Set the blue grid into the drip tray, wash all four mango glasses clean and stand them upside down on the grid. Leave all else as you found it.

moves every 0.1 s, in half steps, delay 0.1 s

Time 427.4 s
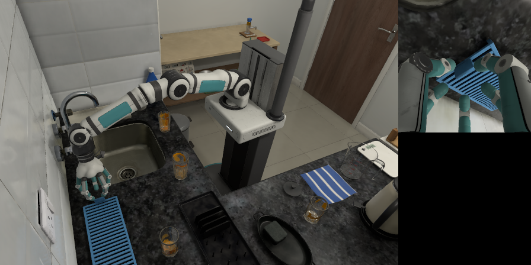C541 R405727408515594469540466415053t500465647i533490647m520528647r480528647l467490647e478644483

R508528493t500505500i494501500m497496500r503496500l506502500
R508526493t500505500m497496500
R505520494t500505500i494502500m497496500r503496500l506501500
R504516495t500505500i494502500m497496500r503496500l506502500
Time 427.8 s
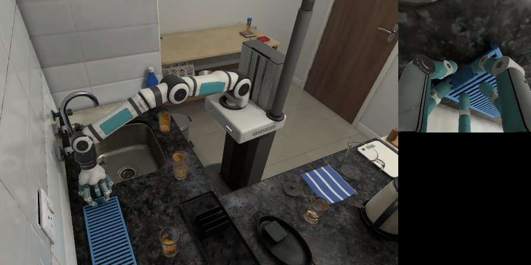C541 R406734406515594469540466415045t500470647i528490647m518525647r482525647l472491647e478648481

R503508500t500505500i494502500m497496500r503496500l506502500
Rt500505500i499500500m497496500r503496500l501500500
Rt500505500i500500499m497495500r504496500
Rt500505500m496495500r504496500
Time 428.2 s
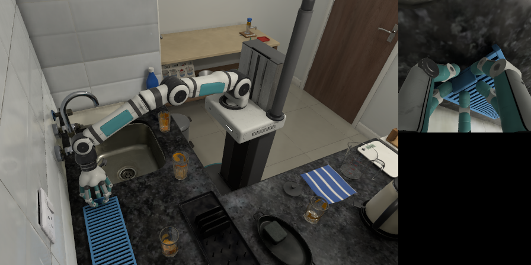C541 R406735405514594469540466415034t500476647i527492648m515520647r485520647l474492648e478650481

Rt500505500m496495500r504495500
Rt500505500m496495500r503495500
Rt500505500m496495500r503495500
Rt500505500m496495500r503495500
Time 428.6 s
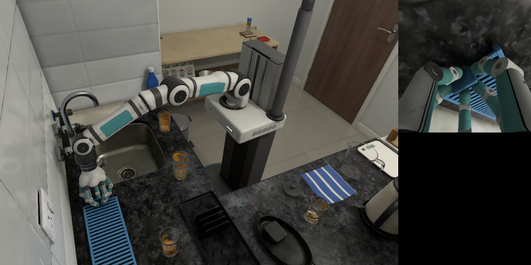C541 R406735405514594469540466415021t500482647i528491647m511515647r489515647l474492647e478650481

Rt500505500m496495499r504495499
Rt500505500m496495499r504495499
Rt500501500m496495500r504495500
Rt500500499m497496500r503496500
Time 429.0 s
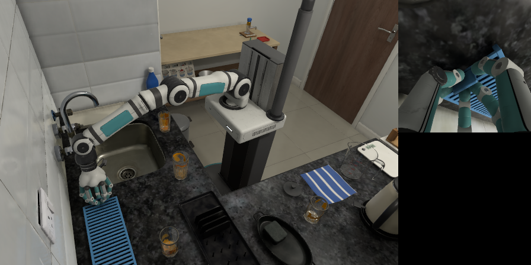C541 R406735405514594469540466415009t500486647i528492647m507509647r493510647l474492647e478650481

Rm496494502r504495500
Rt500502499m495494501r505494501l501499500
Rt500512494i484504493m489486488r511487489l516504493
Rt500522486i471509483m480475471r519476474l530509482
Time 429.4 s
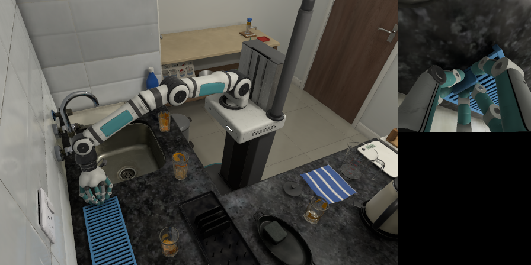C541 R406735405514594469540466415005t500486647i528492647m506506651r494506650l474492647e478650481

R503496502t500528479i462512473m475469457r524470459l538512472
R502470504497500498500t500526480i463510474m476470460r523470462l537510473
R502438504494500498500t500524482i464509476m476470462r522470464l536508475
R501412506492500497500m477470463r522471465l536506476
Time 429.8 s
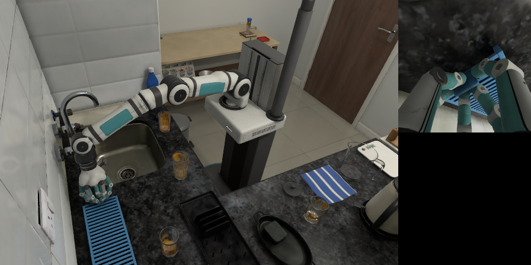C541 R406732405515594468539465415001t500490644i526494645m505505648r495506647l477496644e478648481

R501402508491502496500
R508410526494506495500t500525482i463505476m477470464l536501477
R516426549498512493500
R525448574503518492500i463501476
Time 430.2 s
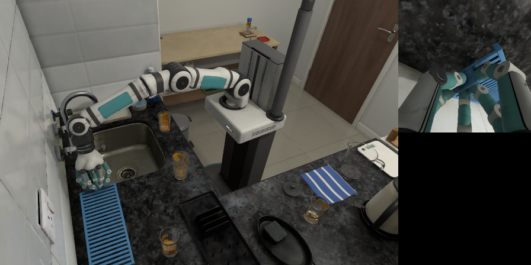C541 R407713408516592464536461415001t500490644i526500644m505505647r495506646l477499644e480636484

R529470589505522494500
R533482602506526495500i462500476m476470464r523471465l536500476
R534490615508530496500
R531496623507532498500
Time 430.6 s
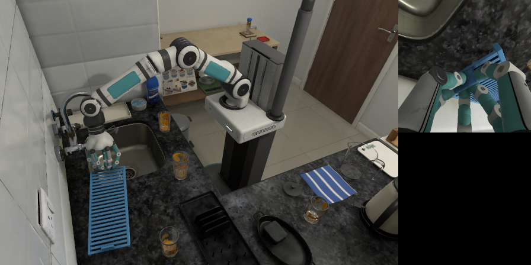C541 R414707428513593466518464408001t500490644i526500644m505505647r495506647l477498644e488615495

R524502628506532499500i462499476m476471464
R514504628506530499500
R504504628506528499500
R497504628504526501500i461498475r523472466l537500476
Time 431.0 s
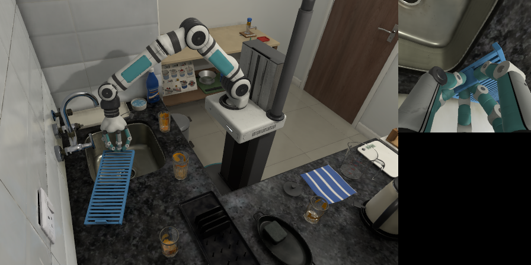C541 R417708456506595468495468405001t500490644i526499644m505505647r495506647l477498644e497600508

R493504627503526502500
R490504627502526504500m475472465l537499476
R487504628502526504500
R486504626502526504500
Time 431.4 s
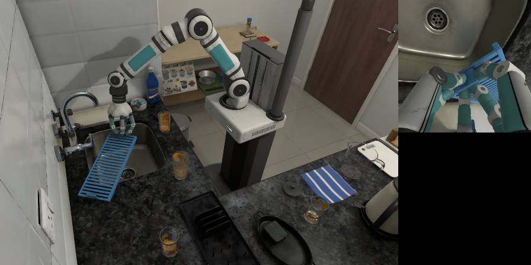C541 R415709484497595470477470407001t500490644i526499644m505505647r495506647l477498644e501595519

R484504625500528503500i461497475r524473467l537499475
R484502625499530504500
R484502625500530507500
R484502625500530507500i461496475m475473466l537498475
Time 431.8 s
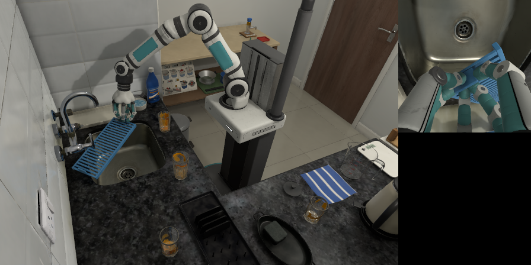C541 R411711512488595472458470414001t500490644i526499644m505505647r495506647l477498644e502593528

R482502624498532506500
R481502623498536506500
R480502624497540508500
R478502623494544508500
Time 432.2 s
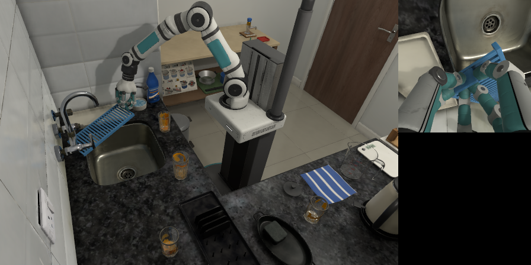C541 R406711539478594476439467428001t500490644i526498644m505505647r495506647l477498644e502593538

R476502619492548507500i460496474m475474467r524474468l538497475
R479502604494542505500
R483502582494534505500
R490500550496522505500
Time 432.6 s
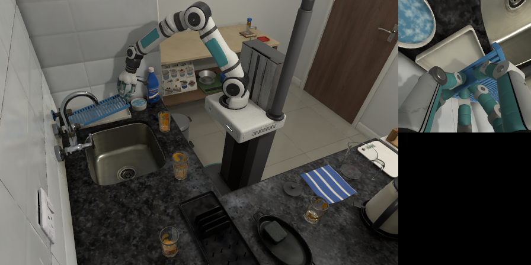C541 R401713564467592480421462453001t500490644i526498644m505505647r495506647l477498644e501596547

R497498520t501525481i460495474r524475468l538497475
R503496502500502503500
Rt501525481i459494473m474475468
hold
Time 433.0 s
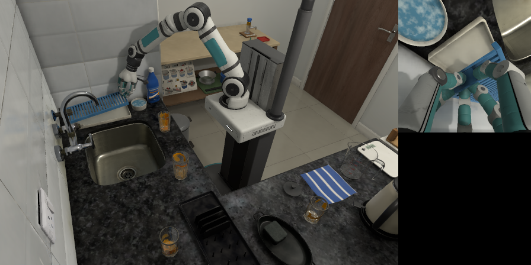C541 R400713568464592482418460459001t500490644i526498644m505505647r496506646l477498644e500597549

R504510495505502506500
R503532490513506510500i460495474m477470463r524477471l537497476
R506544489513506510500
R505546494508504506500t501525482i459494474m476474468l538496475
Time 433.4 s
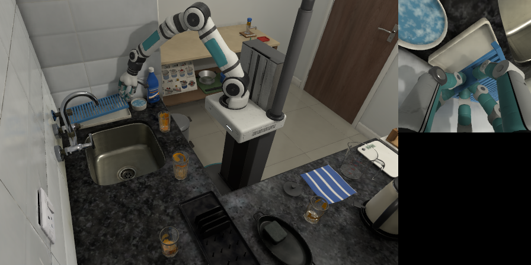C541 R400718567461591489418460459001t500489644i526497645m506505647r496506646l477498644e500597548

R504538498
R503528500500502500500
R502516501501500498500t501525482i459496473m476476470r522470465
R503510500504500495500
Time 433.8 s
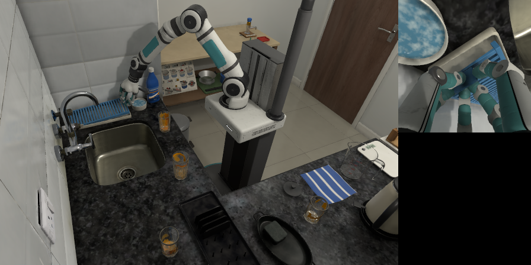C541 R400726567460591492418460459001t500489644i526496645m506505647r496506646l477498644e496599548

R503508500504502495500t501525482i459494473m475475469r522476472l538494476
R501508498504502495500
R501508498502500494500t501526481i459495473m476471464r522478473l537495476
R502506497501498496500t501526481i460498473r522471465l537498476
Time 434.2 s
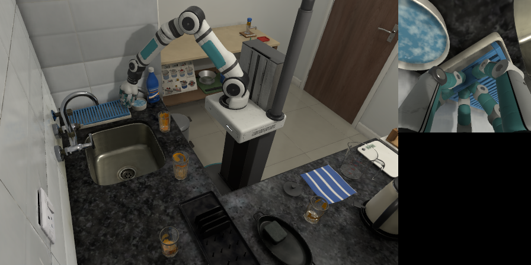C541 R400729567464593494416465458001t500489645i526496645m505504647r495505646l477497645e494601548

R505506494500496497500t501526481i459496473m477478473l538496476
R505504494497496498500t501526481i459494473m476477471r521477473l538494475
R502504497494496498500
R502506501490498497500t501527480i459495473m477471464r522479474l538496475
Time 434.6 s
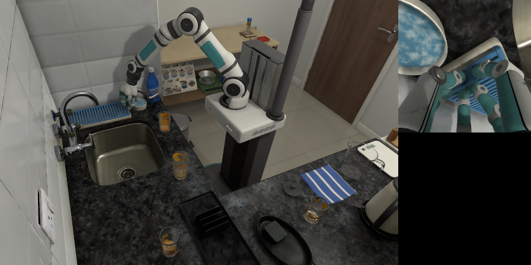C541 R401731566468594492416467457001t500488645i526496645m505504647r495504646l477496645e493602548

R502508504490500497500t501527481i460498474r522472466l537499476
R502508504491500498500t501527481i459496473m477478473l538497476
R502504504t501527481i459494473m476477471r522478473l538495476
R503500502497500500500
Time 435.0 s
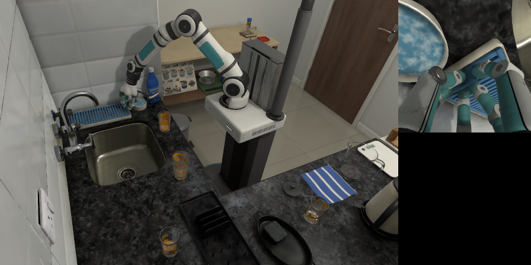C541 R400733566470594486415467459001t500488645i526496645m505504646r495504646l477496645e491605550

Rt501527480i459496473m477471464r522480474l538496475
Rt501527480i460498473r522472466l537499475
Rt501527480i459496473m476479473l538496475
Rt501527480i459495473m476477471r521478473l538494475
hold
R502496497t501527480i460496473m477471464r522480475l538495475
Rt501527480i460498473r522472466l537499475
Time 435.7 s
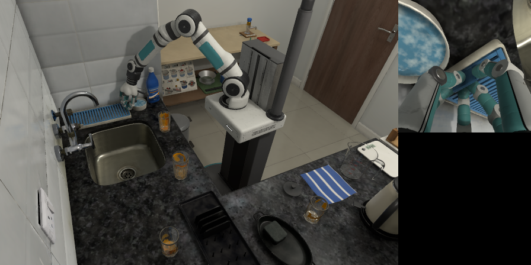C541 R401733567470594486415467460001t500488645i526496645m505504646r495504646l477495645e491605551

Rt501527480i460496473m476479472l538496475
R503498500t501527480i459495473m476477471r521478473l538494475
hold
R503498500500502500500t501520487i467499481m483482481r516483483l530500483
Rt500506497i490500497m494495496r505495496l509499497
R501496498t500499500i500500501m500501500r499500500l500500501
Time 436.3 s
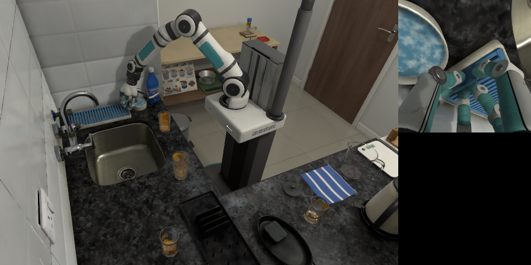C541 R401733566470594486414467460001t500488645i526496645m505504647r495504646l477496645e491605550

R500496497i500499500l500499500
Rt500499499i500499499m500500499r500500499l500499499
R500498497t500500499i500499499m500500499l500499499
Rt500498499i502498499m501502499r499502499l498498499
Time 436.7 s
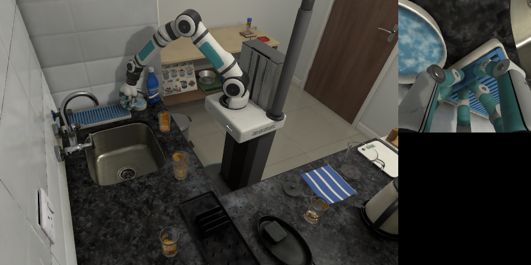C541 R400733566470594486414467460006t500485646i528496646m507506647r493506647l474495646e490605550

R500496500t500492500i506495500m504507500r496508500l493496500
R500496500t500486500i511492500m507513499r492514500l489493500
Rt500485501i512493501m511518500r489517501l488494501
R500498497r491514501
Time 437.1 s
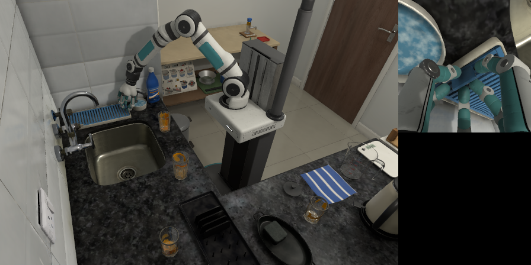C541 R400733566470594486414467460024t500475646i535490646m511513646r489514646l467490645e490605550

Ri503498501l496498501
R500498500l500499500
R500496500i498500500m501502500l501500500
R500492500i497501500l502501500
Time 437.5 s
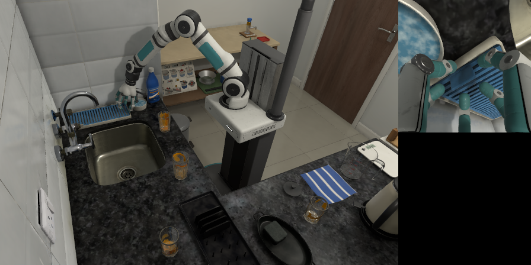C541 R399733565470594486414467460047t500468646i541487647m519525646r482525647l462487646e490606550

R501478498i497501500l503501500
R501470498i497501500l503501500
R503478500i497501500l503501500
Ri497501500l503501500
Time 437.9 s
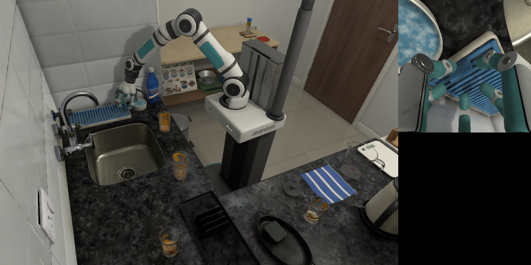C541 R399729565470594486415467460048t500468646i537488647m519526646r481525647l465489646e491604549

Ri497501500l503501500
Ri497501500l503501500
R503496500i497501500l503501500
R503486500i497501500e500490500
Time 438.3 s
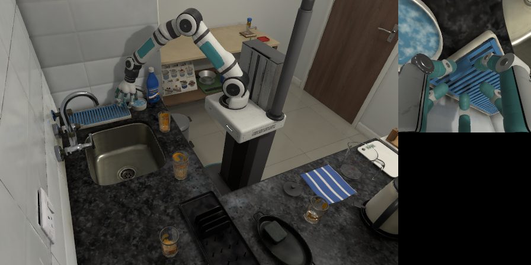C541 R399729565470594486414467460048t500468646i534489647m519526646r481525647l468490646e492604549

R503472500i497501500e500474500
R503458500e500460500
R503448500e503454500
R503446500e504454498
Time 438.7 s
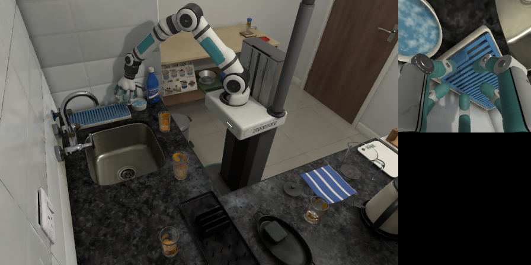C541 R399722565470594486414467460048t500468646i531490647m519526646r481525647l469490646e492598549

R503452500e501458498
R501458498e498460499
R500460500e497460500
R502460501e497460500
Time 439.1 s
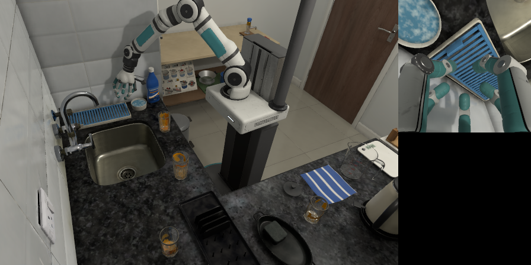C541 R399712565470594486414467460048t500468646i531490647m519526646r481525647l469490646e493589549

R504468501e496464502
R503482500e496478502
R503494500
R503498500
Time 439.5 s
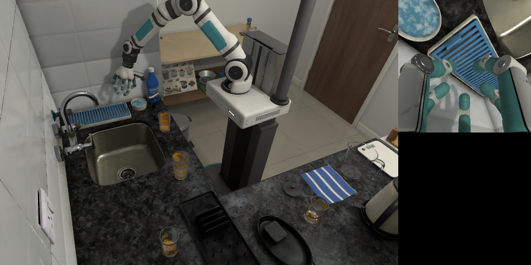C541 R399707565470594486414467460048t500468646i531490647m519526646r481525647l469490646e492582549

hold
hold
R503494472500514503500t500501500i499500500m499500500r501499499
R505490444500528503500t500503500i497501500m498498500r502498499l503501500
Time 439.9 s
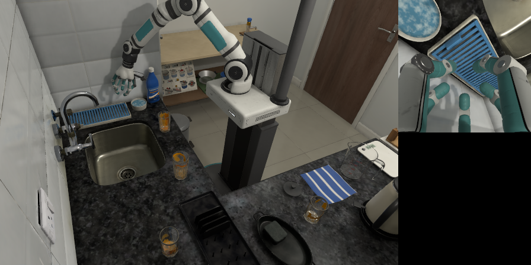C541 R399707565469594486414467462048t500468646i531490646m519526646r481525647l469490646e492582549

R507486418498538506500t500505498i492502497m495494497r505493497l507502498
R507486408496546509500t500501500i499500500m500499500r500500501l500500501
R506488415494542511500i500500501m500500501r500501500l499500500
R505490429492536511500t500506498i492503497m495493497r504494497l508503497
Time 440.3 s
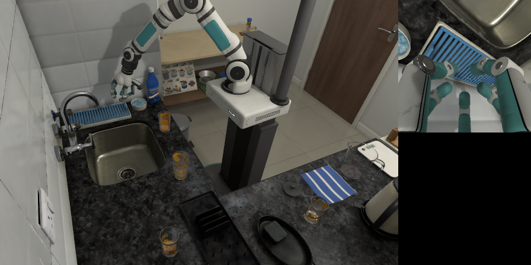C541 R399704547462592495408461489040t500471646i526491645m517523645r484522646l473491646e495576540

R507492438492532511500t500500501i501500501m500501501r500501501l500500501
R506492445493528510500t500502500i497501499m498497499r502497500l503501500
R504492451490522510500t500497502i505499502m503504502r497504502l496499502
R503492455490520510500i503499501r498502501l498499501
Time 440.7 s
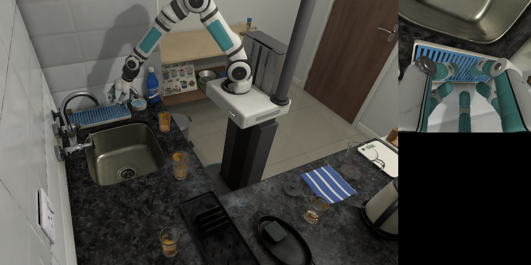C541 R400703534454589499412454512037t500472646i525492646m515521645r485521646l475492646e499573532

R504492448488520513500
R504490431479522514500
R507490418472526517500
R507488418468528519500
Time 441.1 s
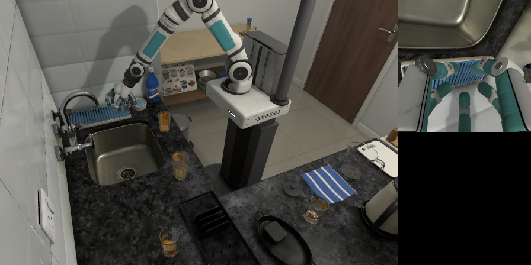C541 R400701521445583497420449532042t500471647i527491646m517523646r483523647l473491647e501572528

R506490425470528517500
R505490436470520513500
R505492444472514511500
R504492448471510508500
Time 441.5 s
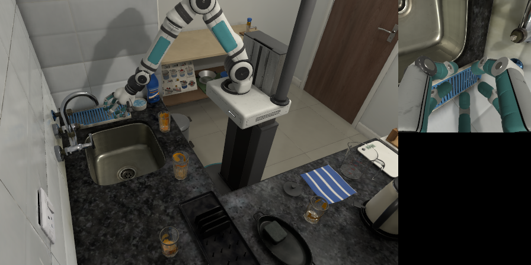C541 R401699505435575490434450557042t500471647i527491646m517523646r483523647l473491647e503571522

R505492446470510507500
R505492436462512507500
R507492423452510507500
R508490416446508505500
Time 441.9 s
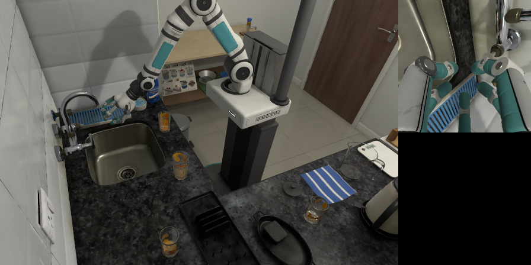C541 R401698491429567477443464574042t500471647i527491646m517523646r483523647l473491647e502571519

R507486408439508502500
R505484399431506499500
R504486408436502495500
R504488428449498495500
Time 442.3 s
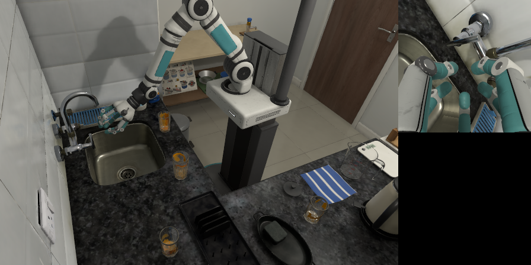C541 R402695469427551454447501585042t500471647i527491647m517523646r483523647l473491647e499575515

R503490460470498497500
R502494487
R500498500497500500500
R500498503
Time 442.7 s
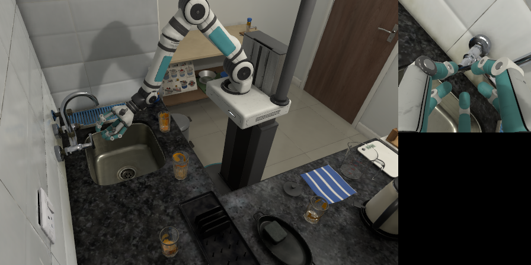C541 R403693461429543444447518583042t500471647i527491647m517523646r483523647l473491647e496578512

R499498502
R485504494
R468514483t500502500i499500500r501499500l501500500
R462520477t500505500i496501500m498497500r503496500l505502500
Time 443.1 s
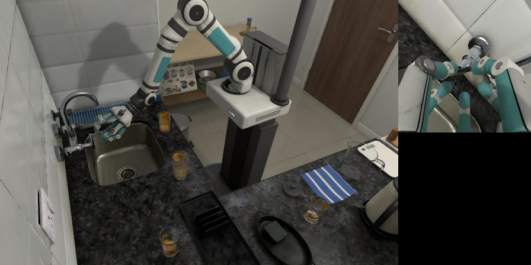C541 R400694460429542444447518582042t500471647i527491647m517523646r483523647l473491647e495579512

R467518478t500509500i493502500m496494500r505494500l508503500
R473514482t500511500i490504500m494491500r506492500l510503500
R480512487t500511500i489506500m493490500r507491500l511504500
R488506493i493504500m493490500r507490500l509503500
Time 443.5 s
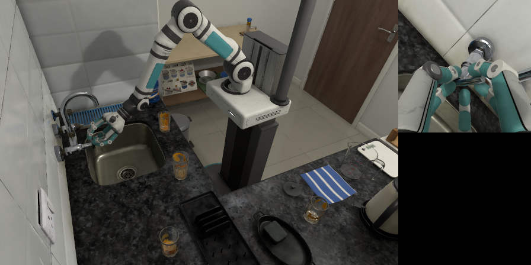C541 R393698455429543444446518582025t500481647i521492647m513518647r488517647l480492647e489584508

Rt500506500i503499500m496496500r504495500l499502499
Rt500504499m496496499r503494499
R494498495t500504498i491505496m496495497r504494496l509508496
Rt500510493i480508490m491487491r510486490l519512490
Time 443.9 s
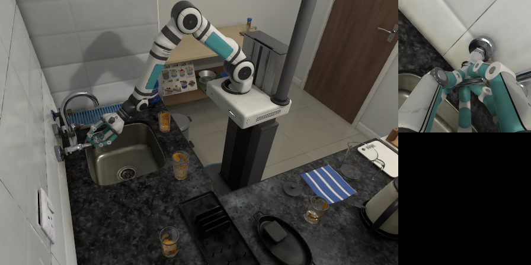C541 R393699455429543445447518583013t500487647i521492647m508512647r491513648l482489647e488586508

Rt500517489i472510484m487481484r516478482l529515482
R495496494510498507500t500520486i471512479m484476478r519473476l529516477
R496494492524498515500i474514481m484476478r518474478l526516479
R498496489534498521500m485475477r516476480l525517479
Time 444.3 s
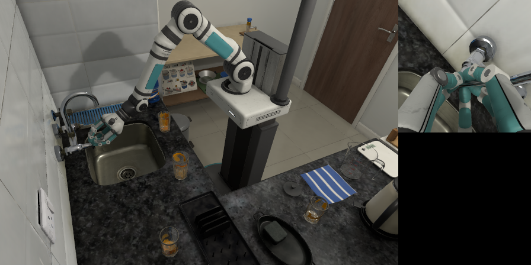C541 R393699455428545447446512584008t500490645i512492645m506511646r493511645l489490646e489585507

R501496486542498524500i476514481m485473476l525518479
R501496486546500525500t500519487r517476479l527517477
R501498486546500525500
R501500486546498525500
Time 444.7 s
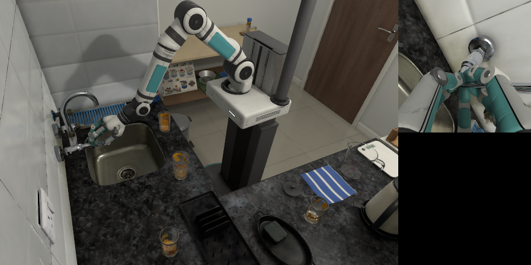C541 R393699453421548463447476582008t500491645i511493645m505512646r492510645l490490646e493584502

R501500486549498524500
R501502486552498527500t499518487i477514481m487472477r517476480
R501504486556498529500
R501506486560498530500
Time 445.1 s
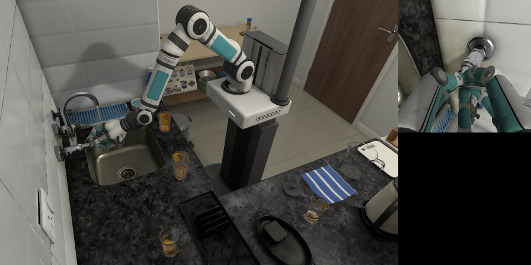C541 R394700451412544480455439565008t500491645i511494645m505512646r492510645l490490646e495585495

R500508487562498531500t499518487i477515481m487471476
R500510490560496530500t499518488
R499510492561496528500t499518488m488471476
R498510493554498525500t498518488
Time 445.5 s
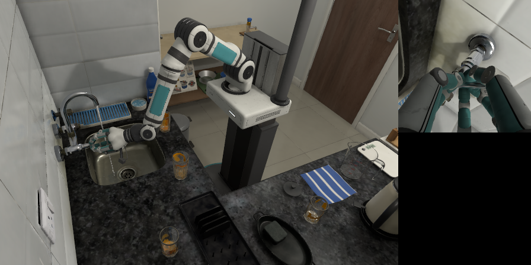C541 R395701450405530497471409530008t500491645i511494645m505512646r492510645l490490646e494593485

R496508495540498520500t498518488i477515481
R497504498523496512500t498518488r517477481
R497500498509496504500t498515490i480513484m489474480r515480484l524513482
R496498499498498499500t499506496i491506494m496488493r507491494l511507493
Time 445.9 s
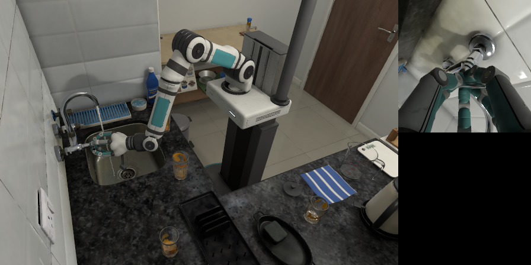C541 R395703450402518503482402505008t500491645i511494645m505512646r492510645l490490646e492601479

R496496499491498496500t500499500i500501500m500500501r500499500l500500501
Ri501500500m500501500r500501500l499500500
hold
Rt500500499i500501499m501500499r500500499
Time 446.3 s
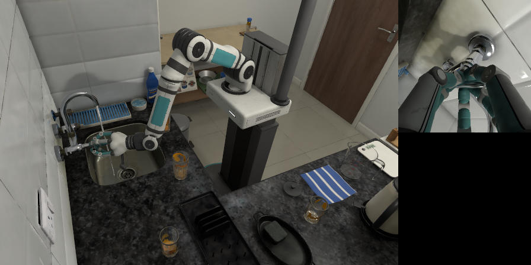C541 R395702449402520503481402509012t500489645i513492646m505514647r490512646l487488647e493600479

R496498502498498499500t500498499i501500499m502501499r500501500l499500499
Rt500493500i505499499m505504499r497505500l495501499
Rt500489501i509499500m510508499r494510501l489501499
Rt500486502i513498501m510509501r491515502l486500500
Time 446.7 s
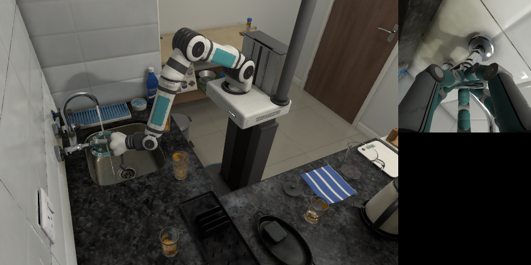C541 R395702449402520502480402509017t500485645i516492645m508516645r489513644l485488646e493600480

Rt500489501r491516502l485500500
Rt500493501i506499501r496506501l487502501
Rr501499500l490503500
Rm501500500l494504500
